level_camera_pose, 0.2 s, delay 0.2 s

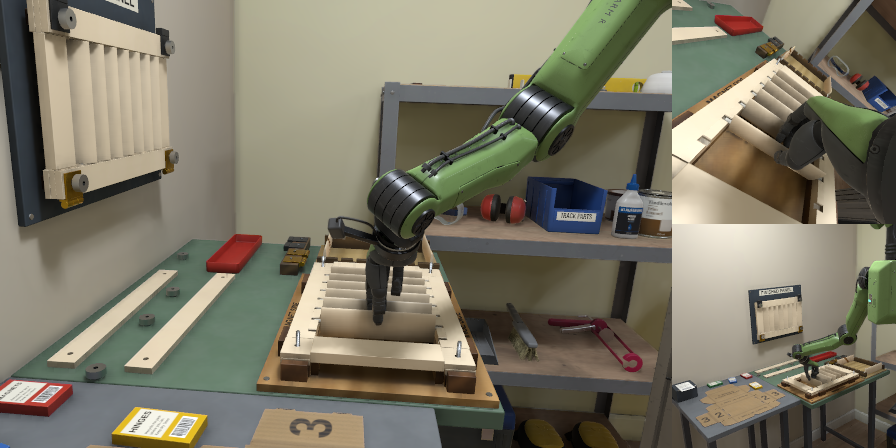R 76 312 737, 0 100 3, 4 -3 100, 13, tips 14 33 124, 23 61 125, 7 61 125, -10 40 66. Base. Camera 364, 1 23 97, 100 -4 0
R519578434500600503504497600013t500500500i500500500m500500500r500500500 B500500500

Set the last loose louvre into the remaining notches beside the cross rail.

R519568434499600506498494600013t500501500
